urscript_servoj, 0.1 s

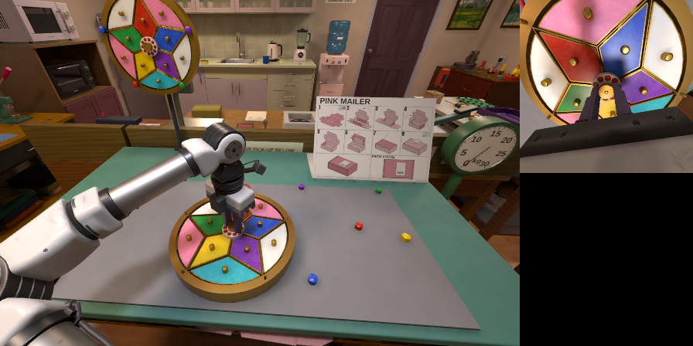R joints -76 98 71 121 73 102 167, 616 99 933, 0 0 -100, -57 -82 0, 24. Torso joints 532. Base. Head 4 35. Camera 258 6 1341, 82 6 -57, 7 -100 0
servoj([-1.3312, 1.7041, 1.2380, 2.1188, 1.2783, 1.7775, 2.9106])
rq_move(199)
set_torso([0.532])
set_base([0.000, 0.000, 0.0000])
set_head([0.0693, 0.6099])

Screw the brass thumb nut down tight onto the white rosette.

rq_move(173)
